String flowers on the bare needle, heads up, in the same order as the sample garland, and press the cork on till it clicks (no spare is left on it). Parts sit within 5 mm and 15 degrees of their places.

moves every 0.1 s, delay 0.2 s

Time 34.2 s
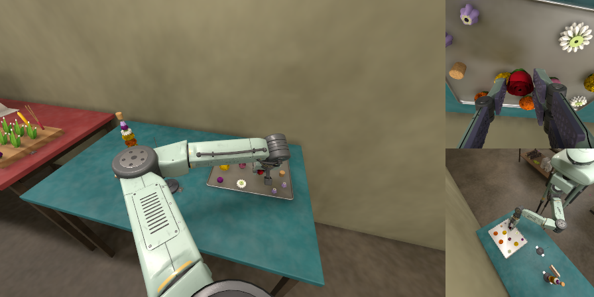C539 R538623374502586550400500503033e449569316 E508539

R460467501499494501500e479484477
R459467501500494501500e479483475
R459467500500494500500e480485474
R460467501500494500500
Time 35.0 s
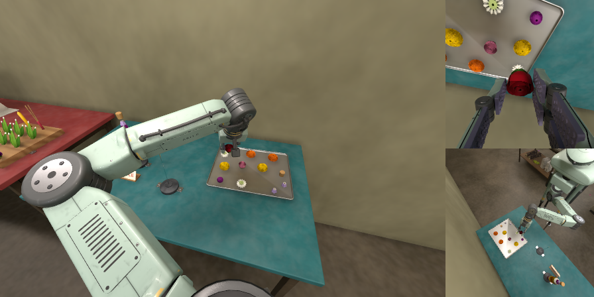C539 R502593374494587549401501486033e431559295 E508539

R460466500500494500500e492488480
R459467500500494500500e493489481
R461469501500494501500e495489484
R469474501500495501500e497491488
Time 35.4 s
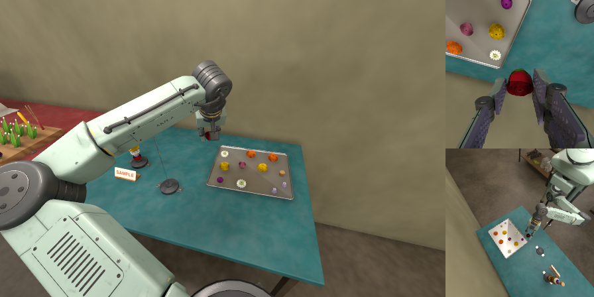C539 R485579374489587549403501477033e428554285 E508539

R477481501500496500500e499493492
R488490500
R496497500
hold
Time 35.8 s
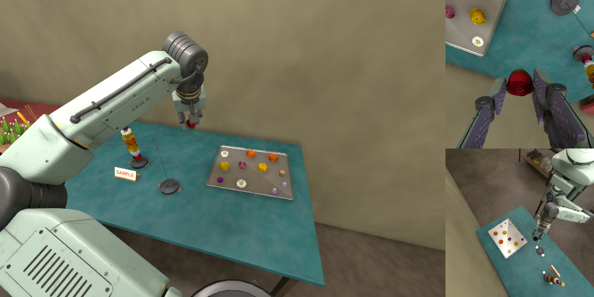C539 R472568374486587548404501471033e427551282 E508539

hold
R489500497
R477500493
R466500489
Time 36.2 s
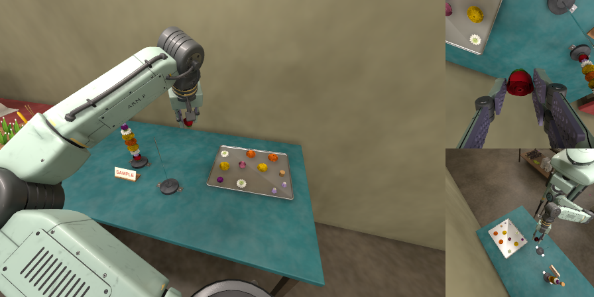C539 R472568374486587548404500471033e426551280 E508539

R459500487e487510473
R458500487e488509472
R459499487e490509475
R466500490e492508479
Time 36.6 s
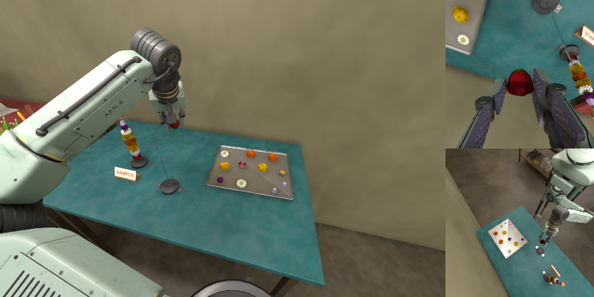C539 R456568369486587548404500471033e421555270 E508539

R475500493e495506486
R488500496
hold
hold
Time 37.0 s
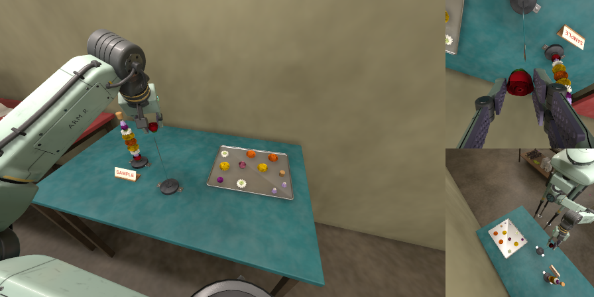C539 R443568364486587548404501471033e418559263 E508539

hold
hold
R501509500
R501517500
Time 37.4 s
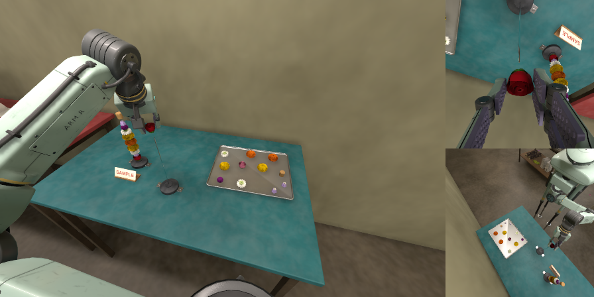C539 R443568364486587548404500471033e418559263 E508539

R501519500
R500518500
R500523500e497511495
R500531500e496516493
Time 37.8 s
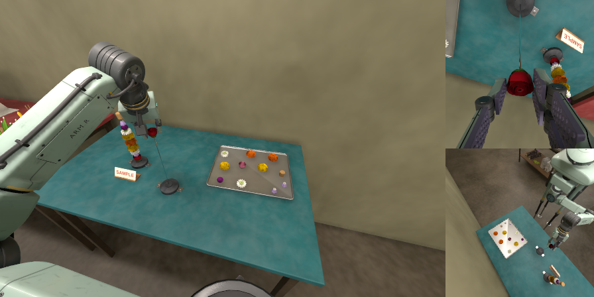C539 R443574364486587548404500471033e417563263 E508539

R500540500500500500500e496522494
R500548500e496528493
R500553500e496531491
R500553500e497529491
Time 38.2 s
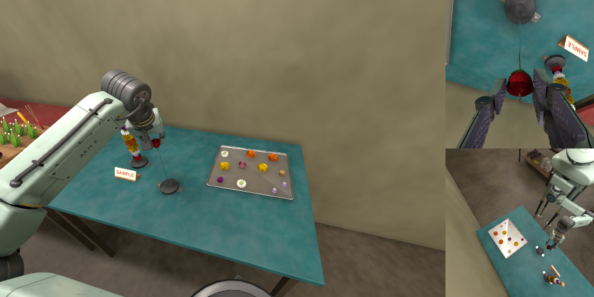C539 R443589364485587548404500471033e416572260 E508539

R500553500
R500552499
R500552499e501528492
R500550500e502524493
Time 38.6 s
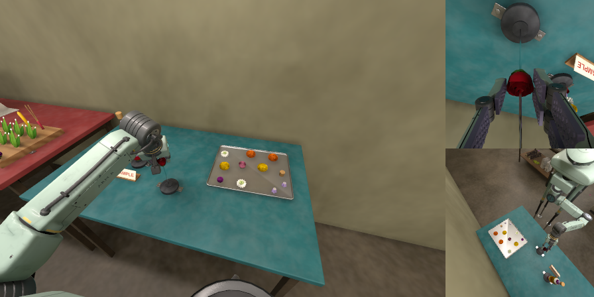C539 R443612365485587548404500471033e415586256 E508539

R501542500e502521494
R501530499e502517495
R500516499e501508497
R500505500500500500514
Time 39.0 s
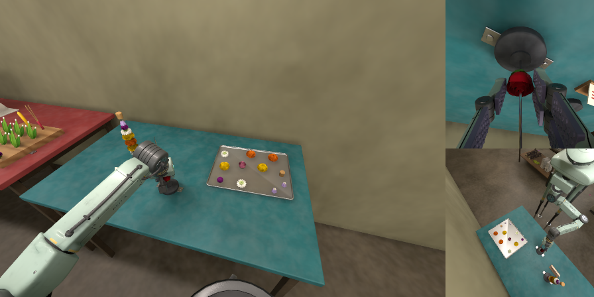C539 R443633364485587548404500471033e416595254 E508539

hold
hold
hold
hold
